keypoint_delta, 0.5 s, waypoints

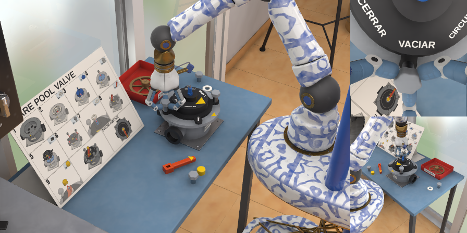R -31 1080 1327, 1 100 1, 1 1 -100, 23, tips 0 -21 131, 16 10 130, -15 10 132. Base. Camera 1195, 0 64 76, 100 0 0

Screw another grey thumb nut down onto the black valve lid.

R501501500525499468472499532t500506497i491495496m508494494 B500499500
